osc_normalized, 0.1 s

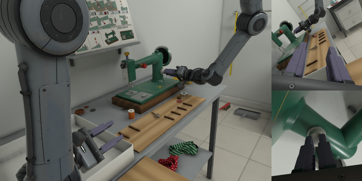R 412 -319 118, 100 0 0, 0 71 71, 12. L 153 328 145, 1 -100 0, -72 -1 -69, 38. Base. Camera -226 606 449, 66 -66 -36, -73 -68 -7

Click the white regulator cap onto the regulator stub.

[0.022, 0.001, 0.000, 0.000, 0.000, 0.000, 0.74, 0.000, 0.000, 0.000, 0.000, 0.000, 0.000, 0.19, 0.000, 0.000, 0.000]
